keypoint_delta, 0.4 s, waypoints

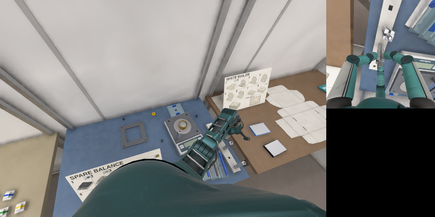R 393 753 342, 0 100 0, -100 0 -3, 17, tips 0 -17 152, 15 9 152, -14 8 151. Base. Camera 875, 0 81 59, 100 0 0

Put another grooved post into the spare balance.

R500470500486500500516500501t500509496i488493494m509495496 B500500500
